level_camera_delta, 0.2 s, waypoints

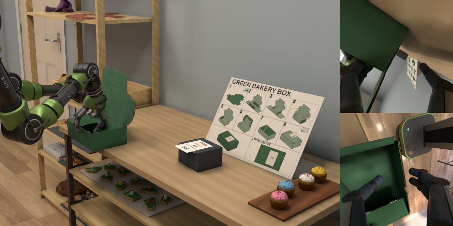R -321 544 1612, -30 95 -6, -82 -29 -49, 56, tips 0 -38 145, 12 35 147, -12 35 147. L -275 550 1808, 51 25 -82, 70 44 57, 99, tips 0 59 146, 12 -55 147, -12 -58 147. Base. Camera 614, 0 28 96, 100 -1 0

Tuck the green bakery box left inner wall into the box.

R470470540527563487484t500509500i500494500m500495500 L500502500500500500499t500500500i500501500m500500500 B500499500
